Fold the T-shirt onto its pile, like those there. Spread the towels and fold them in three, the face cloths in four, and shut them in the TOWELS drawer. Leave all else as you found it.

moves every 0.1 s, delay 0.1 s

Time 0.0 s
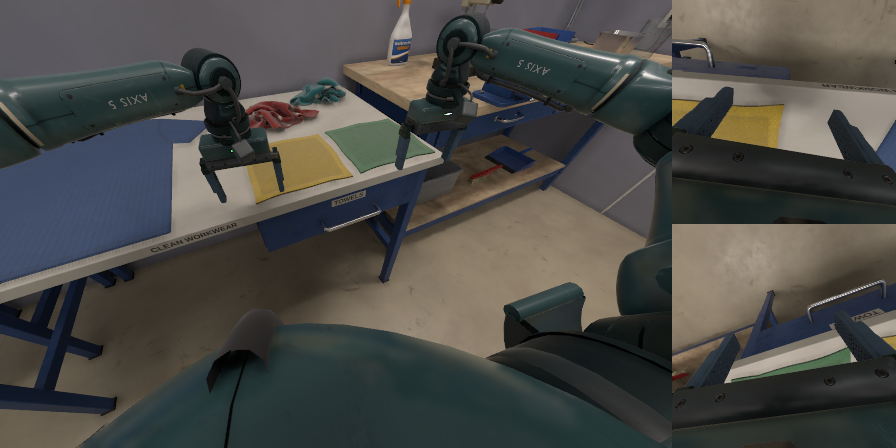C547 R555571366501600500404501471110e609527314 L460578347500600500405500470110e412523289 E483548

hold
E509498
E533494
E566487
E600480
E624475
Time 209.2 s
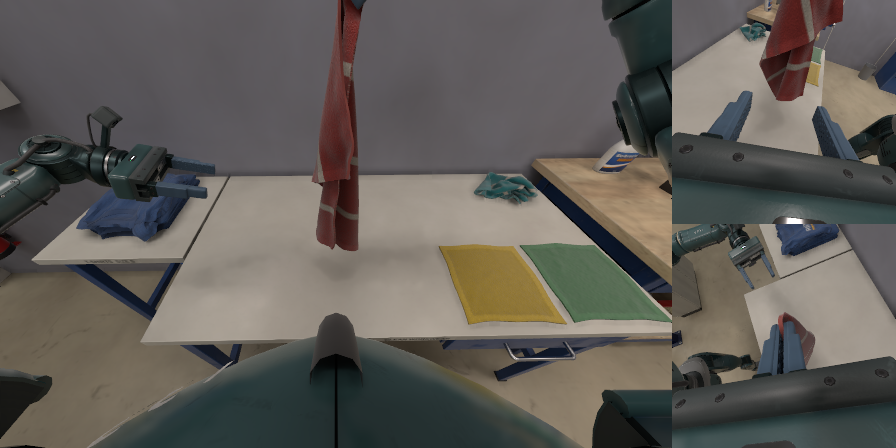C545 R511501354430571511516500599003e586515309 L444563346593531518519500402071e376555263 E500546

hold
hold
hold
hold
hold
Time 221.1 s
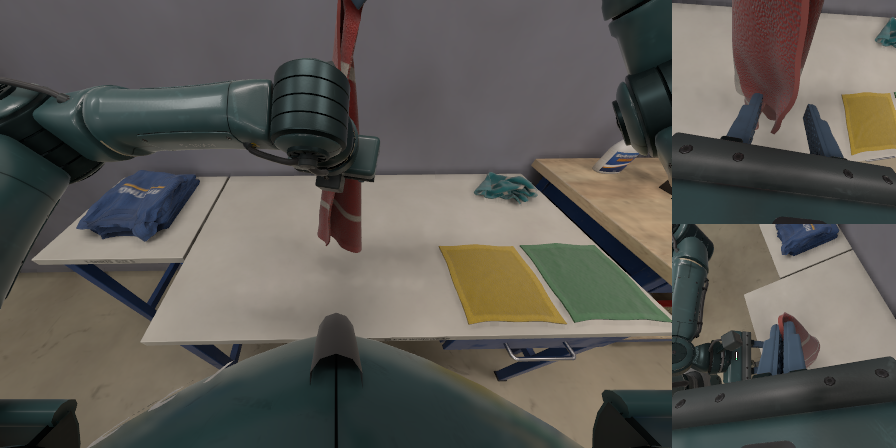C545 R511501354430571511516500599003e586515309 L509555340517571569597500476044e426526312 E500546

L500500500500500500461
hold
hold
hold
hold
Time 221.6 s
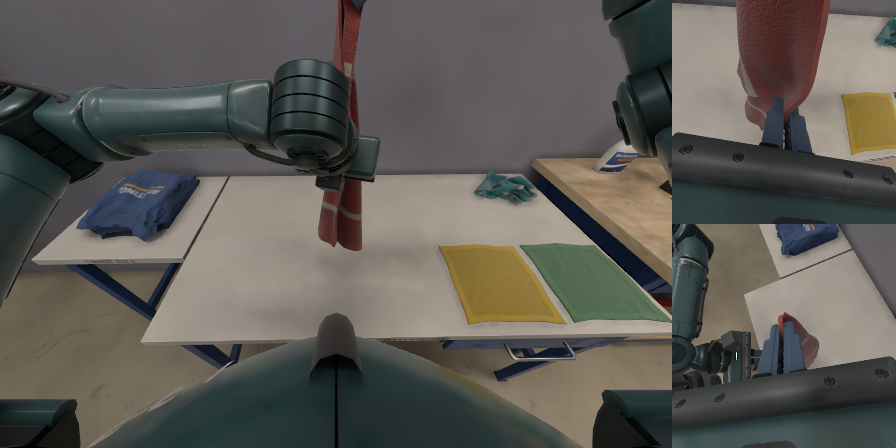C545 R511501354430571511516500599003e586515309 L509555340517571569597500476003e426526312 E500546

hold
hold
hold
hold
hold
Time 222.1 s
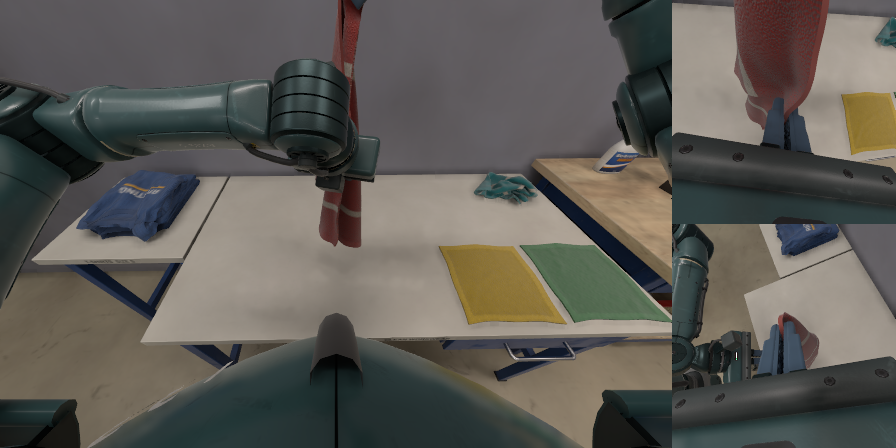C545 R511501354430571511516500599003e586515309 L509555340517571569597500476003e426526312 E500546

hold
hold
hold
hold
R502501499500499500500 L497498499500503500500
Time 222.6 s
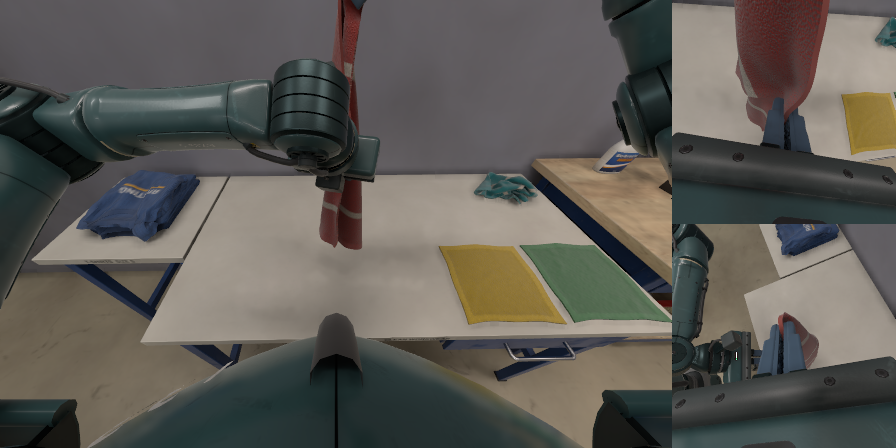C545 R511501354430571511516500599003e586515309 L509555340517571569597500476003e426526312 E500546

R504503497 L492497498500506500500
R506505496500498500500 L487495498499510500500
R507506495500497500500 L484493498498512501500
R508508494500497500500 L481492498498514501500
R509509493500497500500 L480491497498516501500
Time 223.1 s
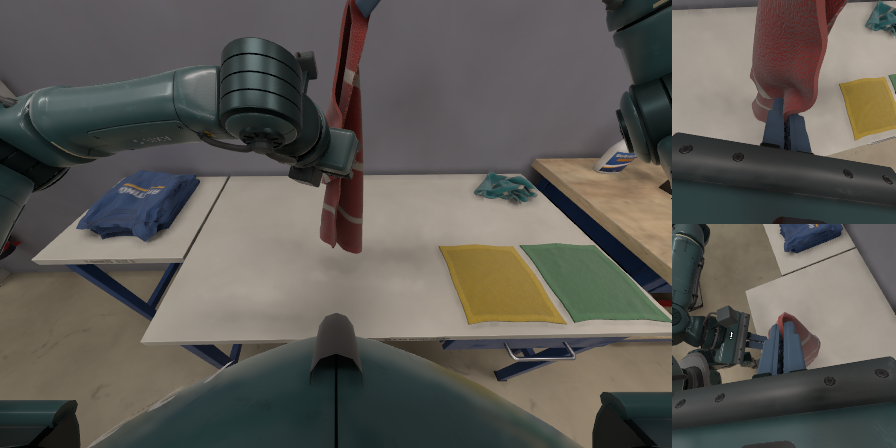C545 R514504353430571509513500599003e589517309 L503553339527572564592500461003e417527309 E500546

R510509492499497500500 L480490497498517501500
R510509493499497500500 L481489498498517502500
R510509493500497500500 L482489499498517502500
R509510493 L483489499498516502500
R509510492500498500500 L483488499498516502500
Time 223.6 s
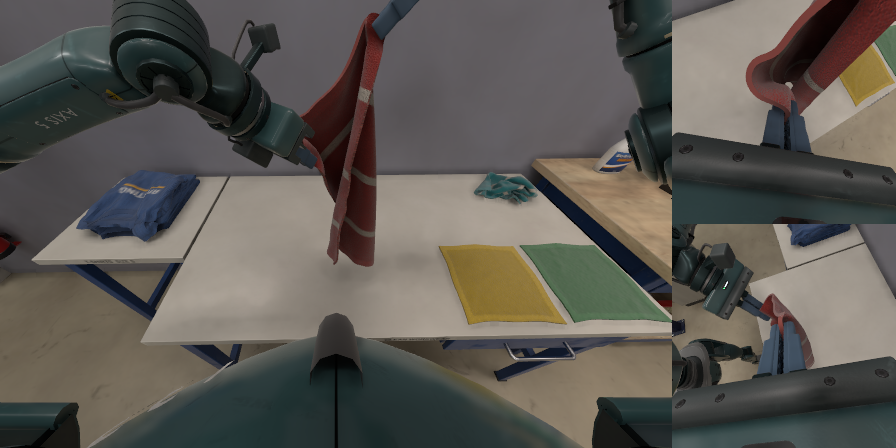C545 R519509349430571506508500600003e594522308 L493547338543575550576500435003e400529299 E500546

R509510493500498500500 L484487499498517502500
R509510493500498500500 L485487500498517502500
R509511493499498500500 L485487500498517502500
R508511493499498500500 L486486500498517503500
R508511493500498500500 L486485500498516503500
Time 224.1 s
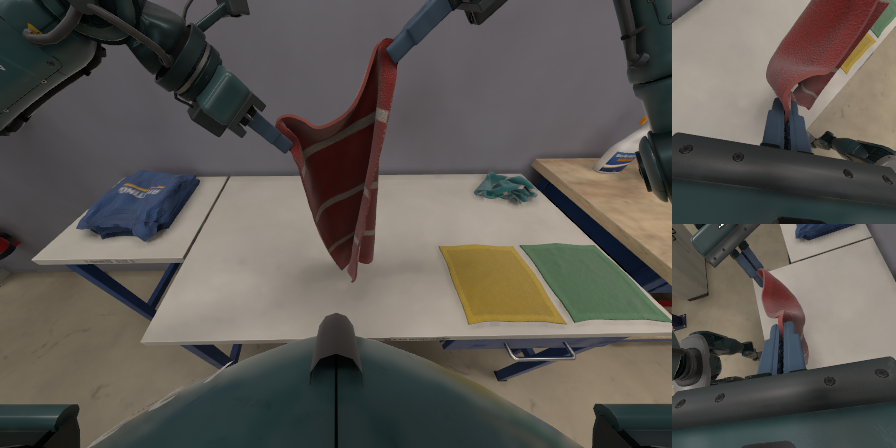C545 R524514345429571504505500600003e601528306 L485540338553578533553500415003e394531294 E500546

R508511492500498500500 L487484500499516503500
R508512492500498500500 L488484500499517503500
R508512493 L489484500499517504500
R507512493500498500500 L489484500499516504500
R507511493 L490484500500515503500
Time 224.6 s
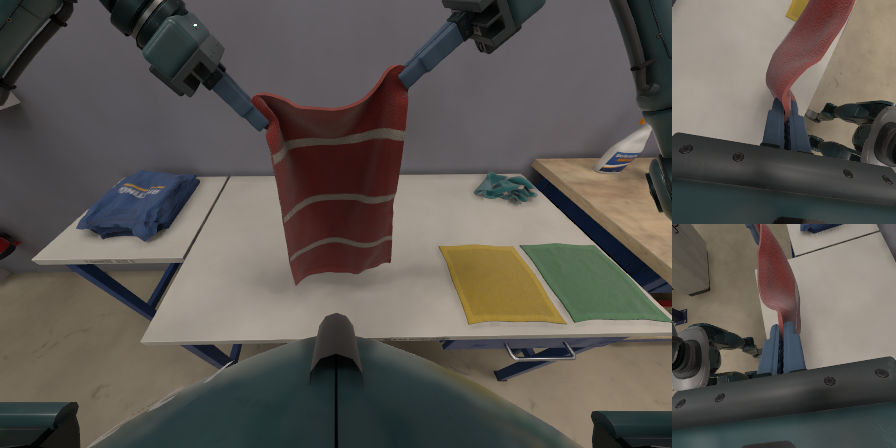C545 R528521341429571502503500600003e606533303 L478531337555582514525500403003e395529295 E500546

R506510494 L492486500500513503500
R505508495 L494488500499510503500e507491504
R503506496 L496491500500508502500e506491503
L498496500
hold
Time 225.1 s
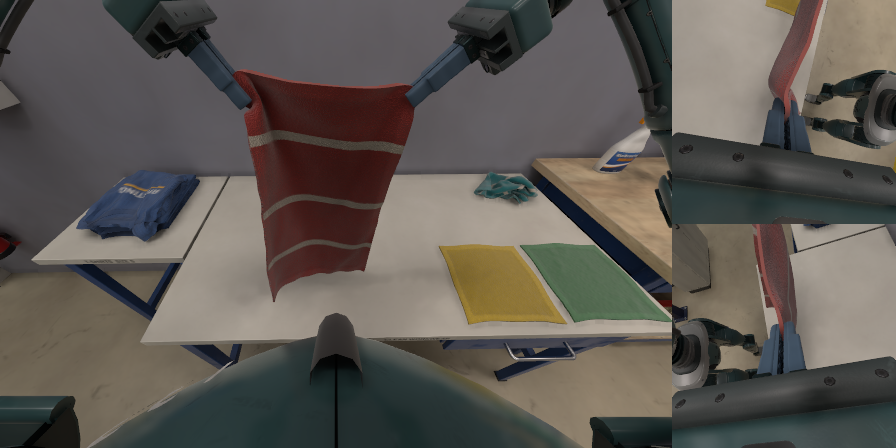C545 R530525338429571501502500600003e610536300 L474525337553585503505500400003e399524297 E500546

hold
hold
hold
hold
hold
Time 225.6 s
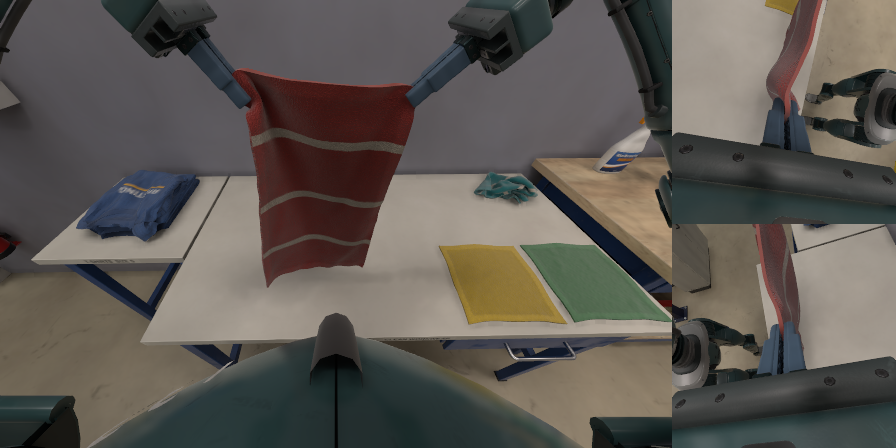C545 R530525338429571501502500600003e610536300 L474525337553585503505500400003e399524297 E500546

hold
hold
hold
hold
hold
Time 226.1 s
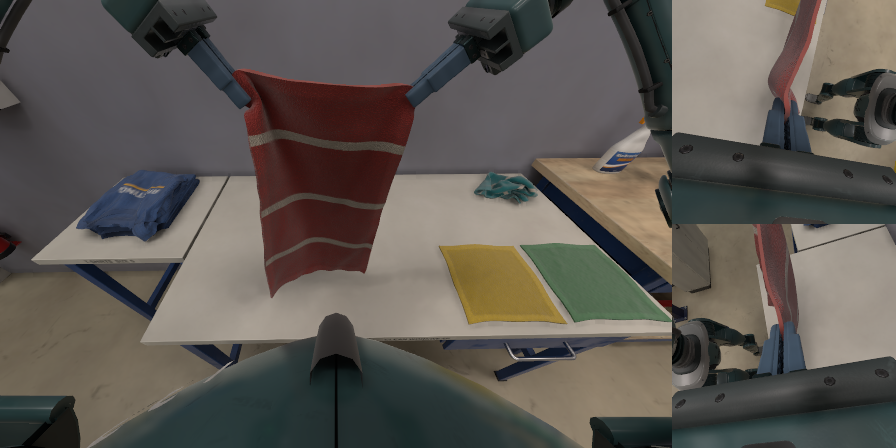C545 R530525338429571501502500600003e610536300 L474525337553585503505500400003e399524297 E500546

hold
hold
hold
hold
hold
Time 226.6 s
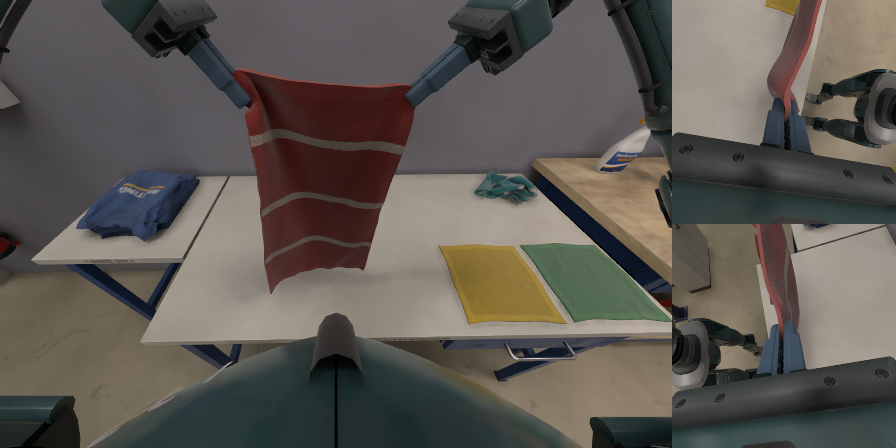C545 R530525338429571501502500600003e610536300 L474525337553585503505500400003e399524297 E500546

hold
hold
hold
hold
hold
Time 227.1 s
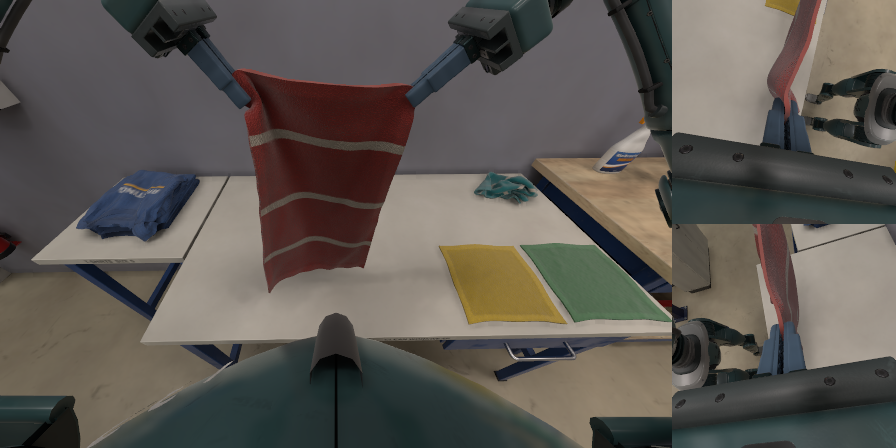C545 R530525338429571501502500600003e610536300 L474525337553585503505500400003e399524297 E500546

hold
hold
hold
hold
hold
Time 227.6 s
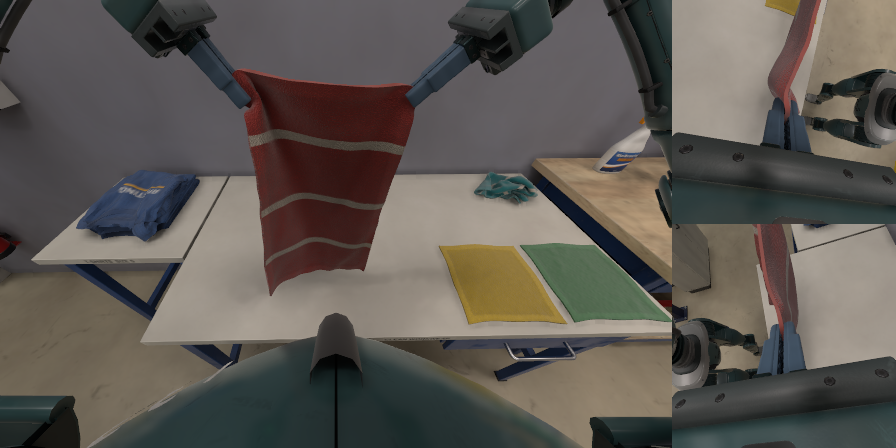C545 R530525338429571501502500600003e610536300 L474525337553585503505500400003e399524297 E500546

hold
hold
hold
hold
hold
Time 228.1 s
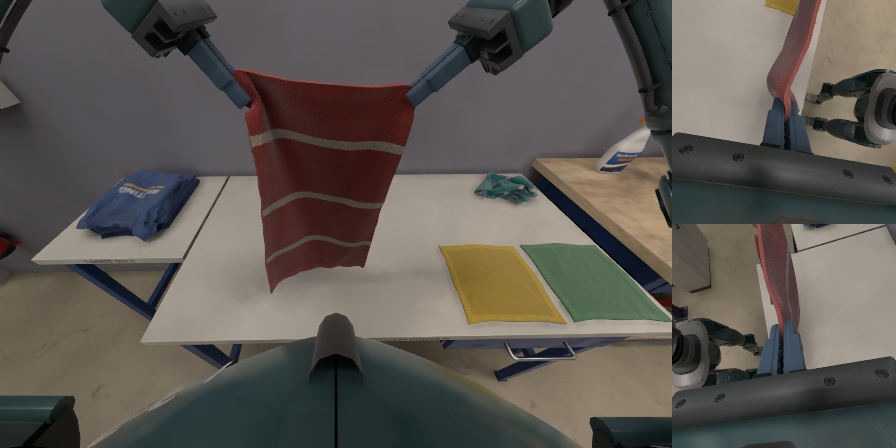C545 R530525338429571501502500600003e610536300 L474525337553585503505500400003e399524297 E500546

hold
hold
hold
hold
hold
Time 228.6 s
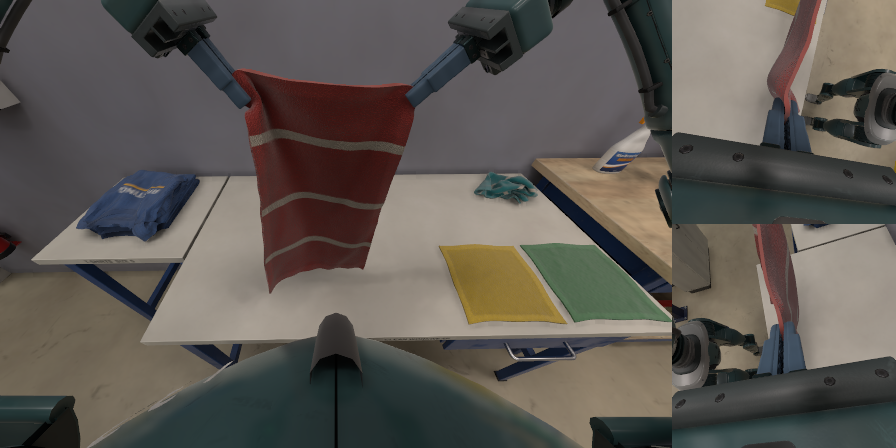C545 R530525338429571501502500600003e610536300 L474525337553585503505500400003e399524297 E500546

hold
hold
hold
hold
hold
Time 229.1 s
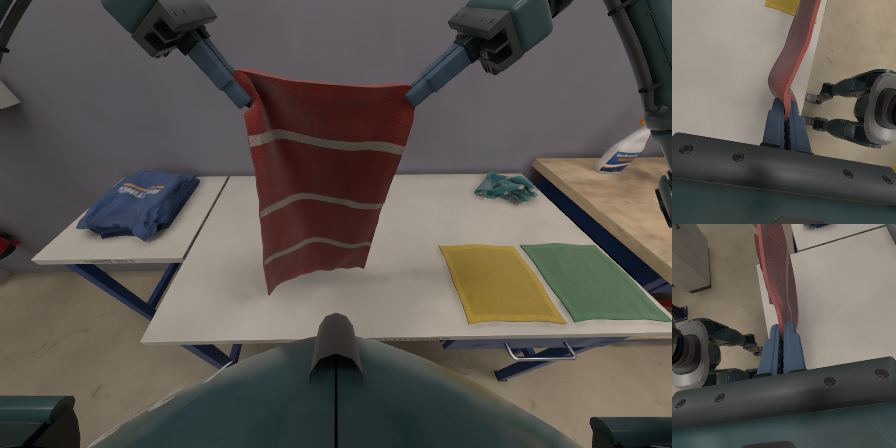C545 R530525338429571501502500600003e610536300 L474525337553585503505500400003e399524297 E500546

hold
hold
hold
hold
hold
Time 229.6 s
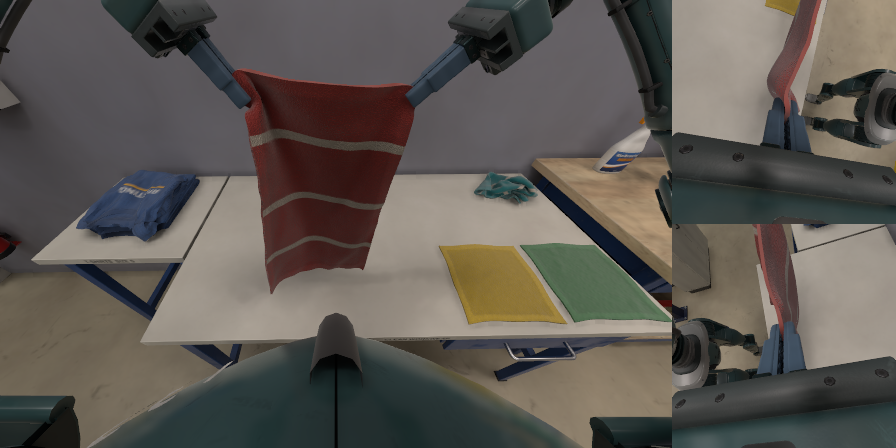C545 R530525338429571501502500600003e610536300 L474525337553585503505500400003e399524297 E500546

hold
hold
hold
B499501500
B494505500
B488511501
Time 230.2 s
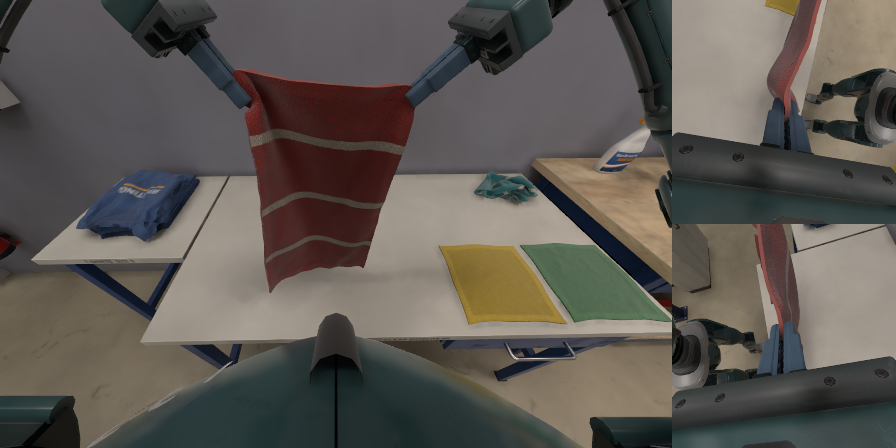C545 R530525338429571501502500600003e610536300 L474525337553585503505500400003e399524297 E500546

L498499498500501500500 B481517501
B475523502
B469527502
L500500499500500500500 B465531502
B462534502
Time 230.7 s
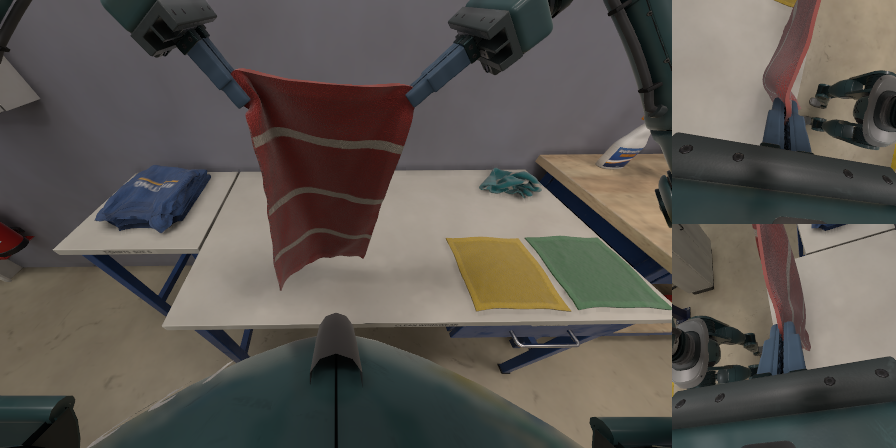C545 R530525338429570501502500600003e610536300 L474525337553585502505500400003e399524297 E500546

B461535502
B460536502
B461535503
B463533503
B466530502
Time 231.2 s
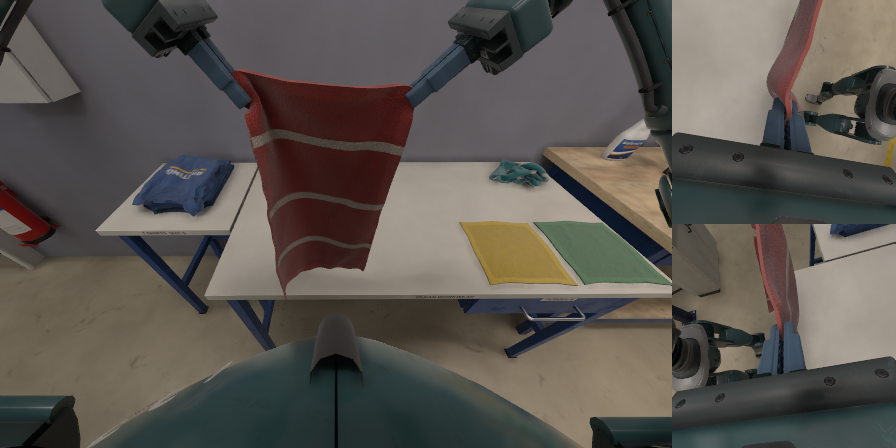C545 R530525338429571501502500600003e610536300 L474525337553585503505500400003e400524298 E500546

B470527501
L501500501 B475523501
B481517501
B488511501
B494505501
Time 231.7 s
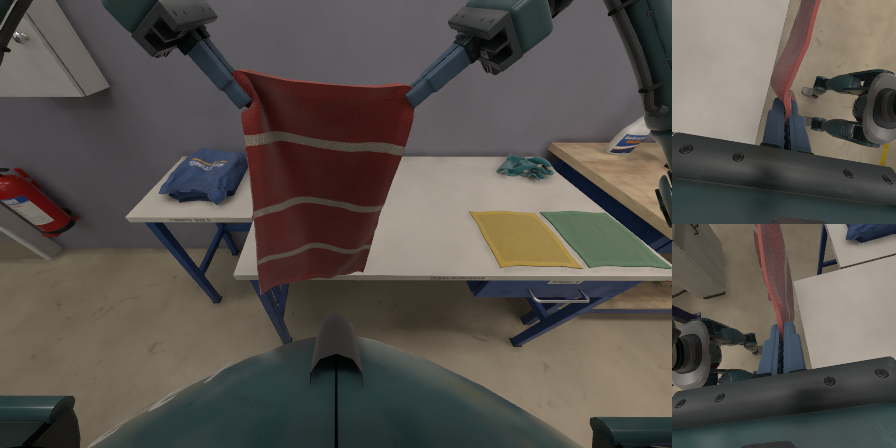C545 R530525338429571501502500600003e611536300 L474525337553585503505500400003e400524298 E500546

hold
hold
hold
hold
hold
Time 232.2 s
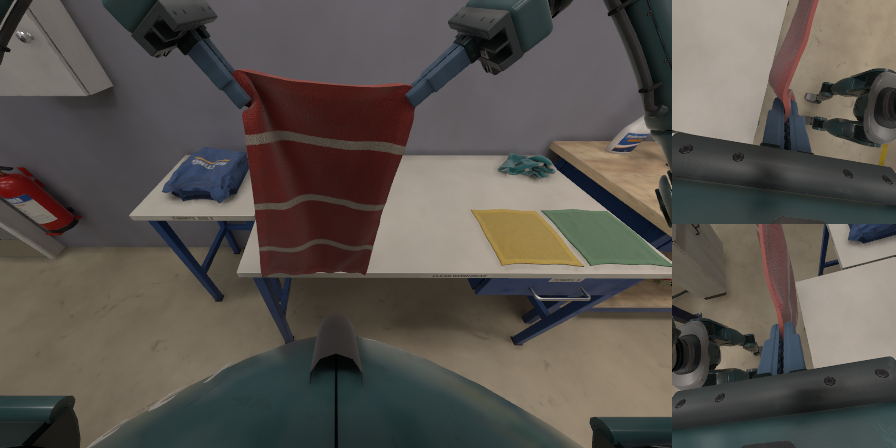C545 R530525338429571501502500600003e610536300 L474525337553585503505500400003e399524297 E500546

hold
hold
R500502500 L500503500
R500507500e500508500 L500508500e500508500
R500514500e500514500 L500514500e501514500
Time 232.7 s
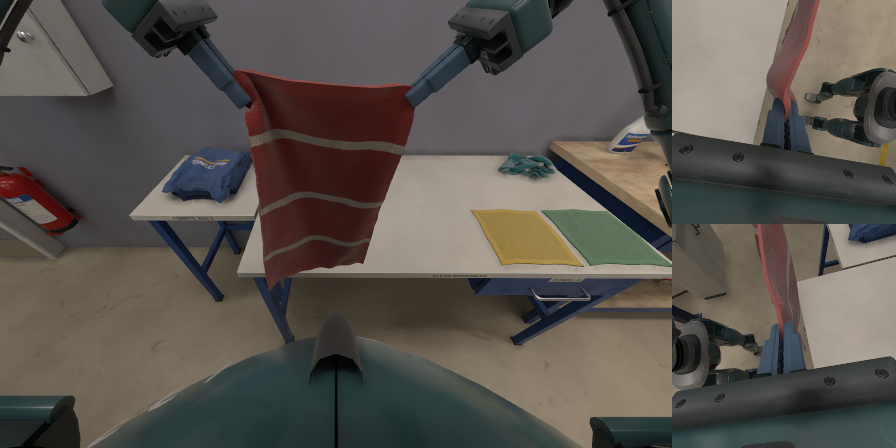C545 R530525338429571501502500600003e610537300 L474525337553585503505500400003e399524297 E500546

R500519500e500520500 L500518500e501519500
R500522500e500523500 L500522500e500523500
R500527500e501526500 L500527500e499526500
R500529500e501527499 L500528500e499526500
R500526500e501525499 L500526500e499525500
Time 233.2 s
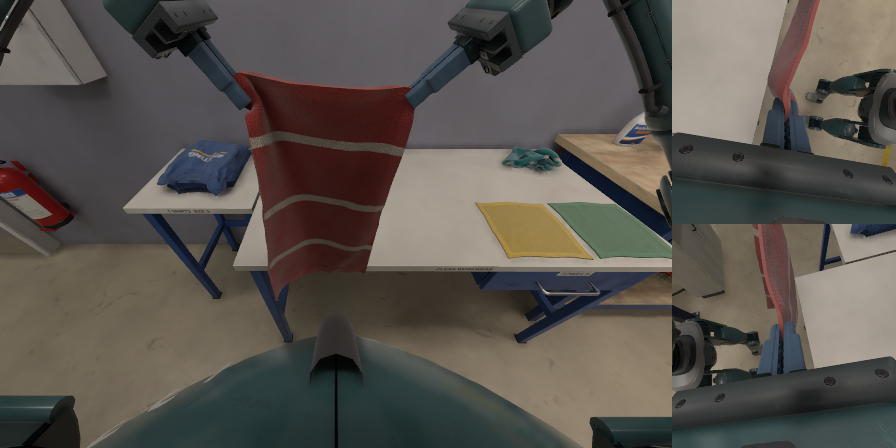C545 R530525338429571501502500600003e610537300 L474526337553585503505500400003e399524297 E500546

R500521500e500521500 L500522500e500522500
R500521500e500522500 L500522500e500521500
R500521500e500521500 L500520500e500520500
R500520500e500520500 L500519500e500519500
R500519500e500519500 L500519500e500519500
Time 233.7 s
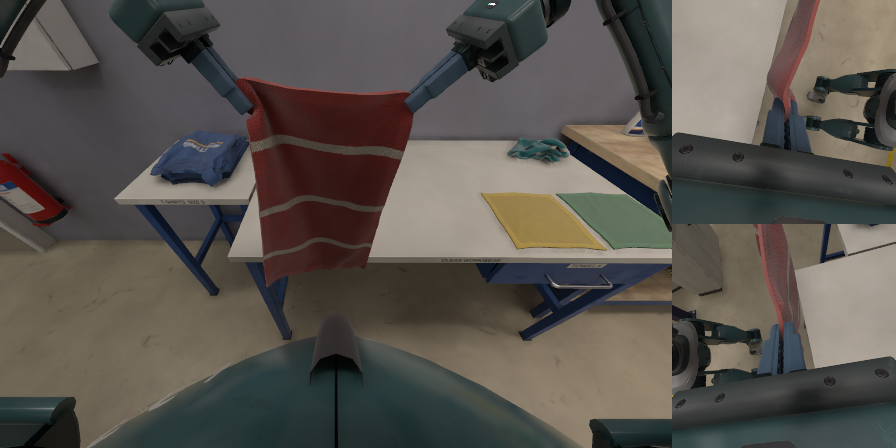C545 R530527338429571501502500600003e611538299 L474527337553585503505500400003e399525297 E500546

R500518500e500519500 L500519500e500519500
R500519500e500519500 L500519500e500520500
R500519500e500520500 L500519500e500520500
R500519500e500520500 L500519500e500519500
R500519500e500519500 L500518500e500519500
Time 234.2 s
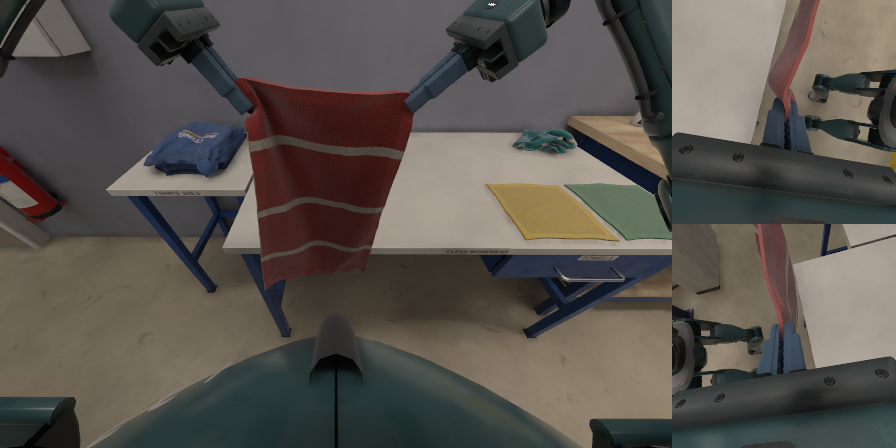C545 R530527338429571501502500600003e611538299 L474527337553585503505500400003e399525297 E500546

R500519500e500519500 L500518499e500519500
R500518500e500519500 L500519499e500519500
R500517500e499518501 L500517500e501518500
R500513500e498516502 L500513500e502516501
R500507500e498509501 L500506500e502509501
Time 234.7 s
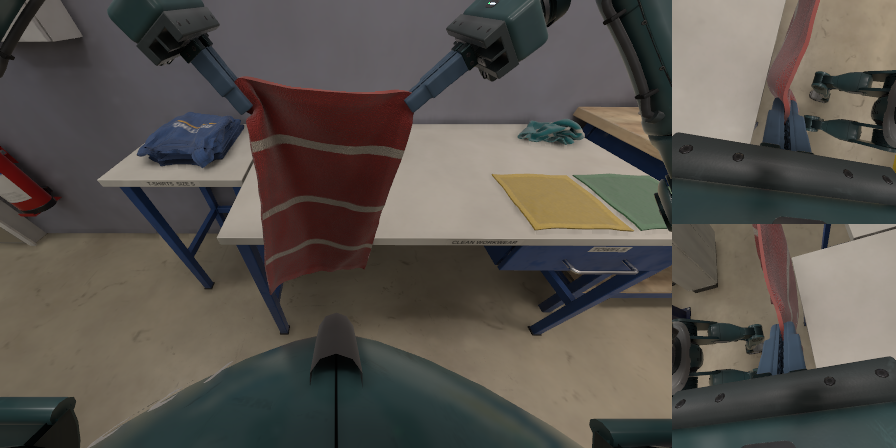C545 R530526338429571501502500600003e611537300 L474526337553585503505500400003e399525297 E500546

hold
R500500499
hold
hold
L500501500
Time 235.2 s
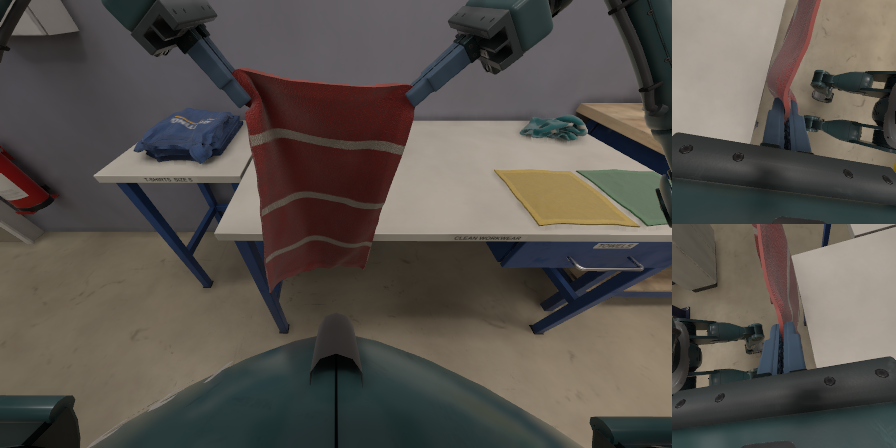C545 R530525338429571501502500600003e610536300 L474525337553585503505500400003e399524298 E500546

hold
hold
hold
hold
hold
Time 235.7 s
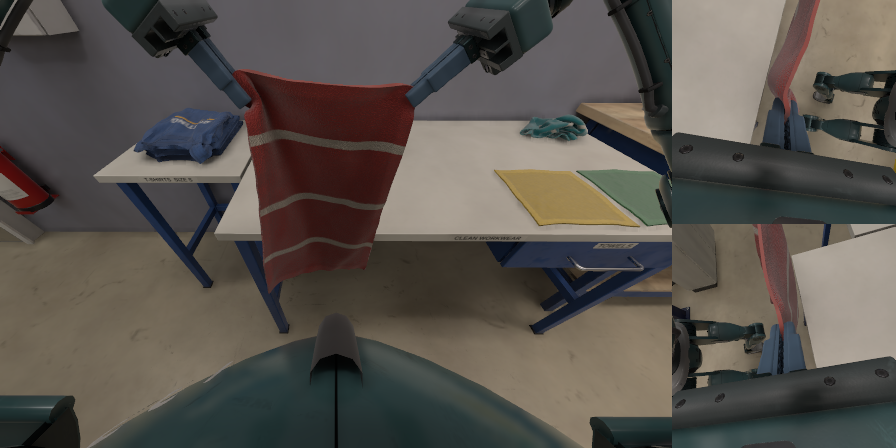C545 R530525338429571501502500600003e610536300 L474525337553585503505500400003e399524298 E500546

hold
hold
hold
hold
hold
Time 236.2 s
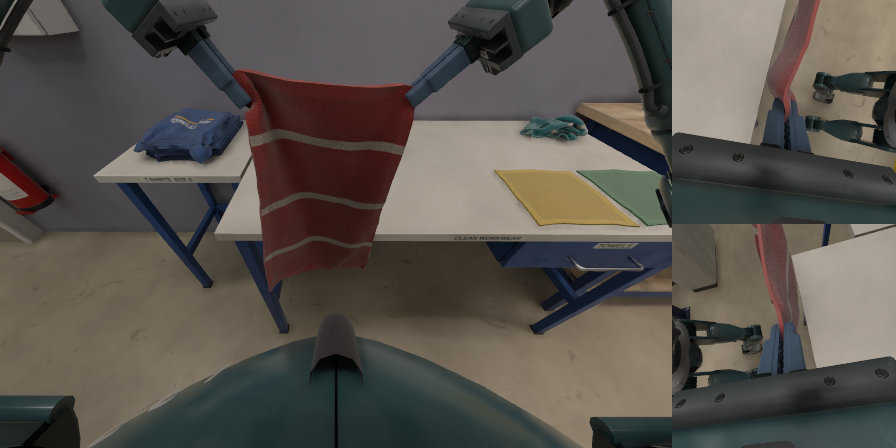C545 R530525338429571501502500600003e610536300 L474525337553585503505500400003e399524298 E500546

hold
R501505501 L500505501500501503500
R502510503500500499500 L500510503500501506500
R504517505500500498500 L501516506500501510500
R505522506500499498500 L502522508500502513500
R506526508500499497500 L502527509499502515500
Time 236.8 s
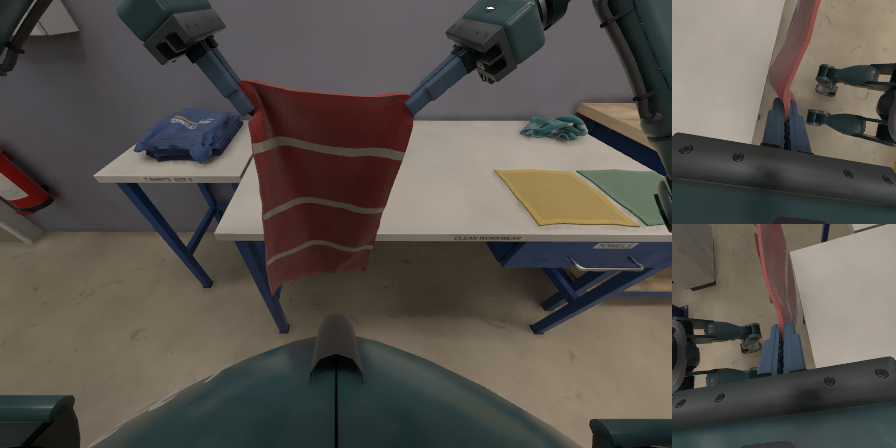C545 R531529339430572501502500600003e611538299 L474529339546589502504500400003e401523299 E500546

R506529510500499497500 L502530511499502515500e514494508
R505531511500500497500 L501530512500502515500e513491506
R504531511500500497500 L501530512501502513500e513495507
R504530512500499497500 L501530512501501510500
R502529513500499498500 L500530513500501507500
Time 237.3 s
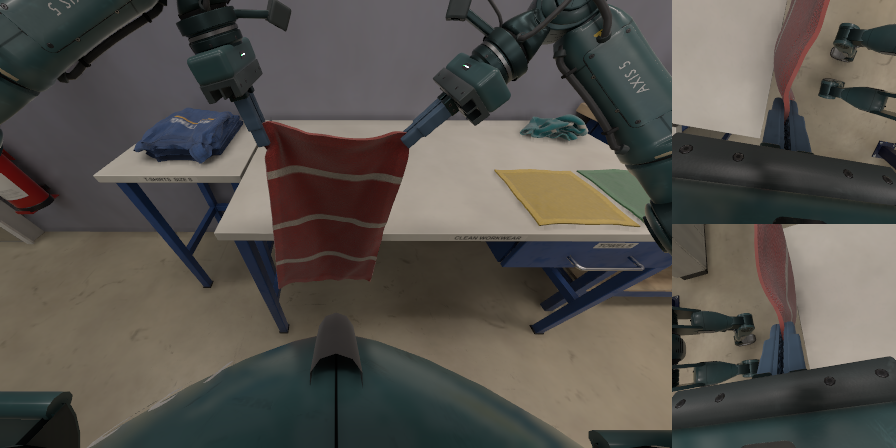C545 R534544345434575501501500600003e612544298 L475544345520598500500500400003e409521304 E500546

R501529513501499498500 L500530514500501505500
R501530513501500498500 L500531514501501504500
R501530514501500498500 L500530514502500503500
R500529515502500498500 L499529514502500502500
R500530515502500498500 L500529515502500501500
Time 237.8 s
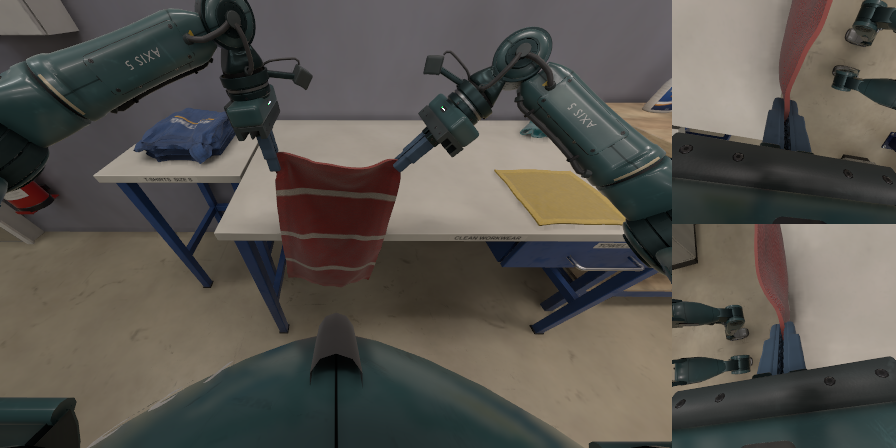C545 R535560352437578501500499600003e611550298 L475561352510599501500501400003e413526307 E500546

R500529515502500499500 L500529515502500501500
R500529517503500499500 L500529516503500502500
R500528518503500499500 L499528517503500502500
R500527518503501498500 L499528518503500501500
R500527519503501498500 L500528519503500501500
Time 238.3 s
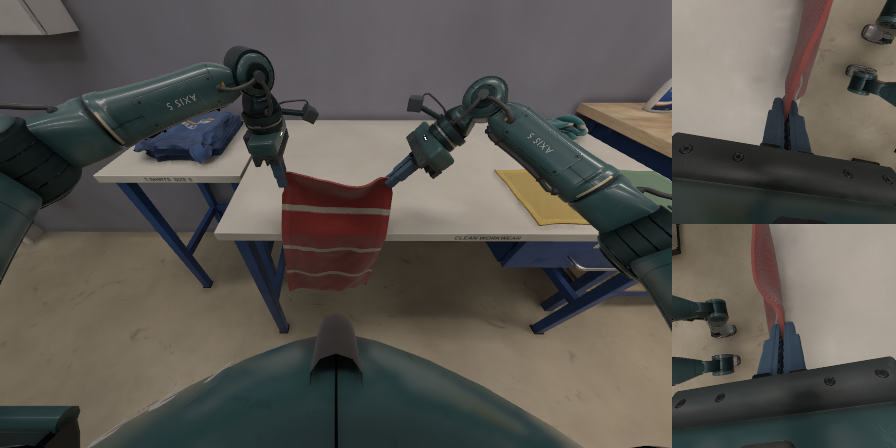C545 R535576360439579504500495600003e608556299 L475576360507600505500505400003e415533309 E500546

R500527521504500498500 L500526521504500502500
R500525523504500498500 L500525522504500502500
R501524524504501497500 L500524523504500502500
R500522524504501497500 L500523524505500503500
R500519523505501497500 L500519524505500503500
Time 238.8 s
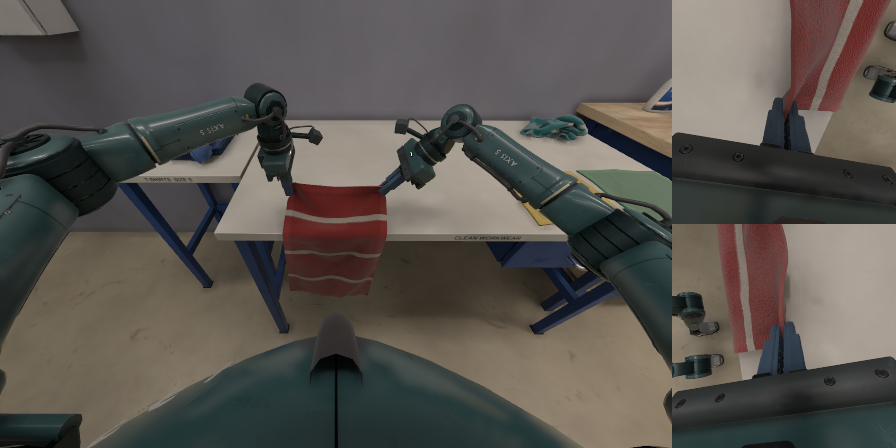C545 R535590372443581509500489599003e602559302 L475591372504599510500510401003e421539311 E500546

R500516523505501497500 L500516522505500502500
R500512518504500497500 L500512518504500501500
R500509513503500498500 L500509513503500501500
R500504507
R500501502 L501501502
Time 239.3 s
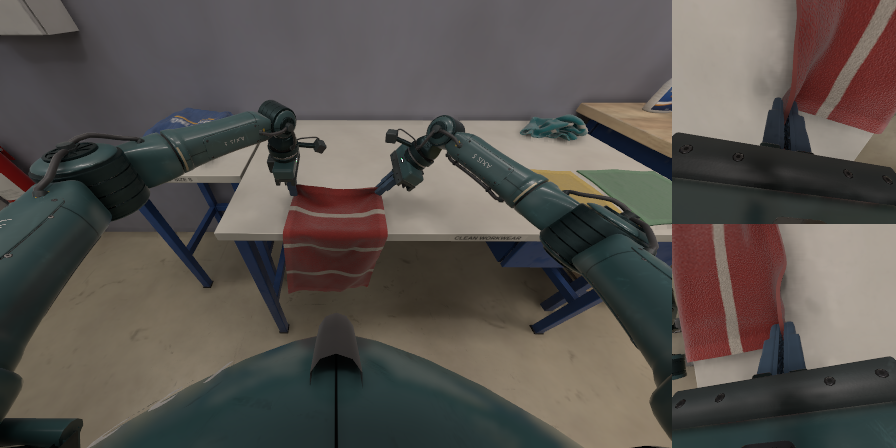C545 R535599382447583514500483599003e595560305 L475599382500599517499517401003e429542314 E500546

hold
hold
hold
hold
hold
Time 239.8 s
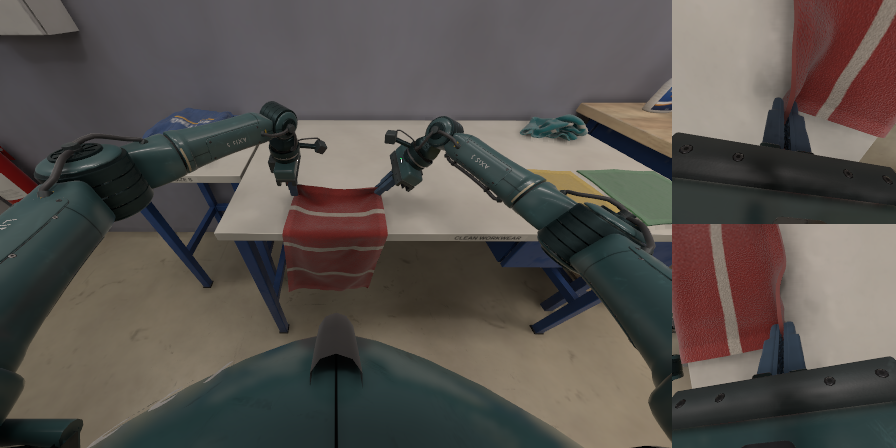C545 R535599382447583515500482598003e595560306 L475599383500598517499517402003e429542314 E500546

hold
hold
hold
hold
hold
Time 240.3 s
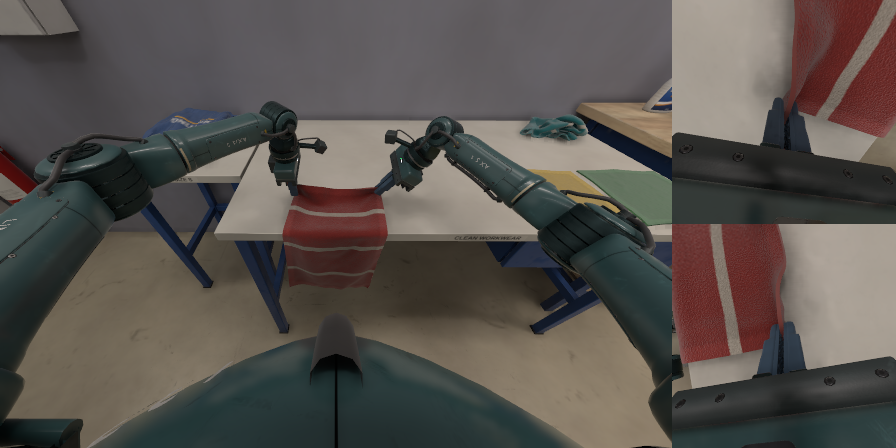C545 R535599382447583515500482598003e595560306 L475599383500598517499517402003e429542314 E500546

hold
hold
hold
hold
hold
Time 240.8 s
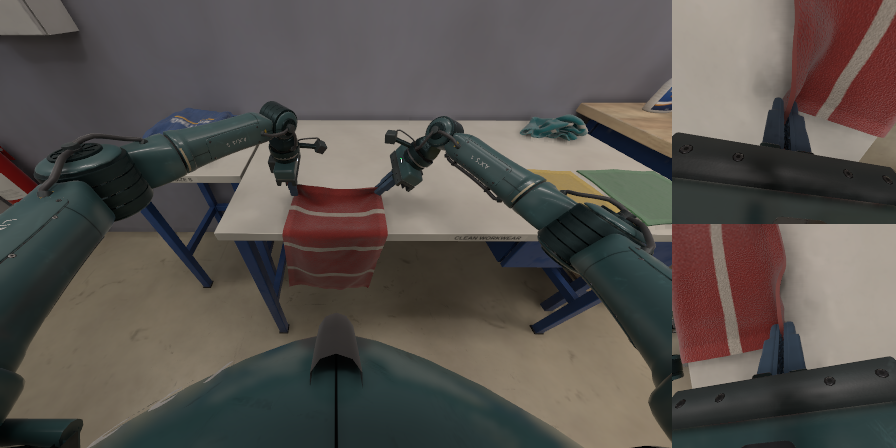C545 R535599382447583515500482598003e595560306 L475599383500598517499517402003e429542314 E500546

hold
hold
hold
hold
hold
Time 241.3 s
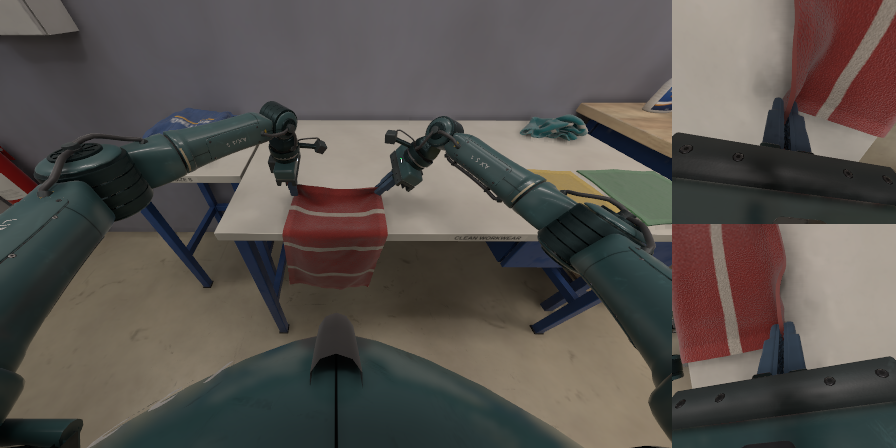C545 R535599382447583515500482598003e595560306 L475599383500598517499517402003e429542314 E500546

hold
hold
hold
R500501502
R500501503499500500500 L500501501
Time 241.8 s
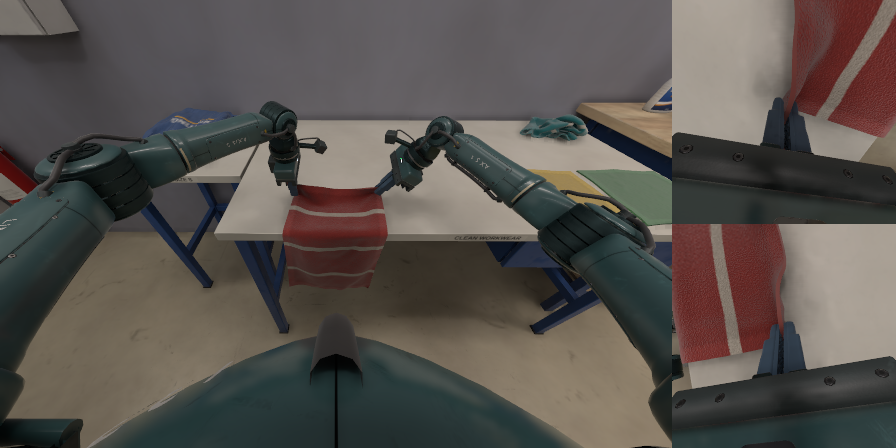C545 R535599382447583515500482598003e595560306 L475599383500598517499517402003e429542314 E500546

R500502504 L500503501499499500500
R500503505499500500500 L500504500
R501504506499500500500 L500503500499500500500
R501504506499500500500 L499503500499500500500
R500503505499500499500 L500503500499500500500
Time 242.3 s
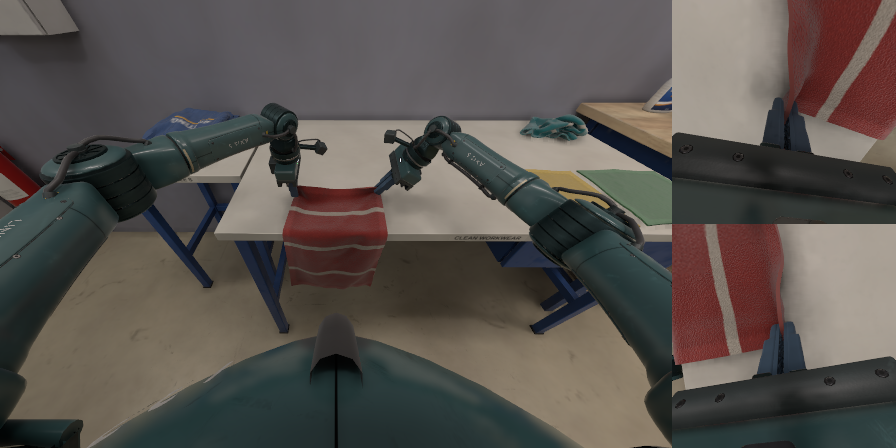C545 R535600385447584513500485599003e591559307 L475600383500599516500516401003e430543314 E500546

R500502504 L500502500499500500500
hold
hold
R500500500
hold
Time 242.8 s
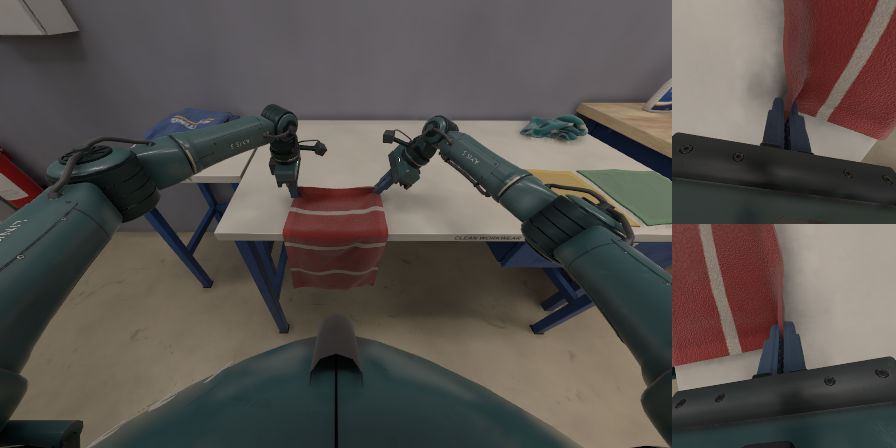C545 R535601386447584512500486599003e589559308 L475601383500599514500514401003e431543314 E500546

hold
hold
L500500500
R501500501
hold
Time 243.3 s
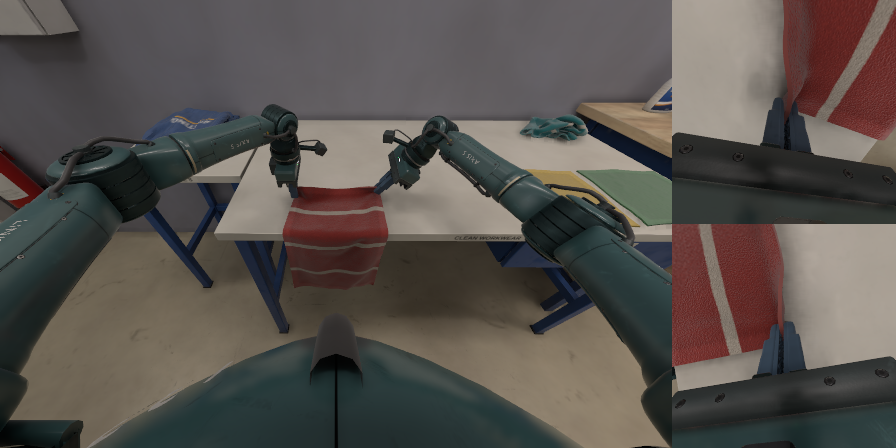C545 R535601386447584512500486599003e589559308 L475601383500599514500514401003e431543314 E500546

hold
hold
hold
B501500500
B506500500
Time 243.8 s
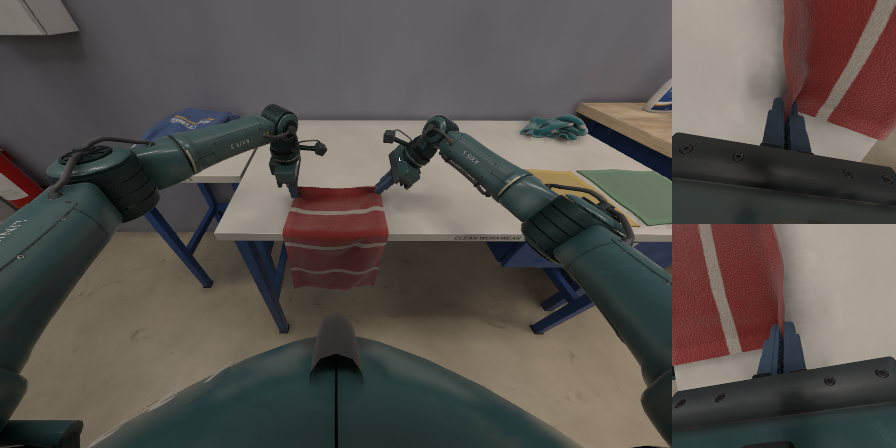C545 R536601386447584512500486599003e589559308 L475601383500599514500514401003e431543314 E500546

B516500500
B529500500
B540500500
B549499500
B556499499
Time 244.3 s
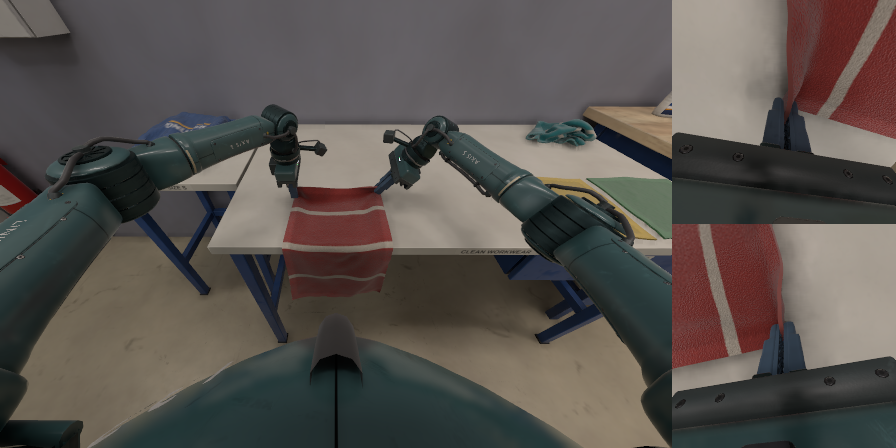C545 R536601386448584512500486599003e589559306 L475601383500599514500514401003e431543312 E500546

B562500499
B566500500
B565500500
B564500500
B562500500
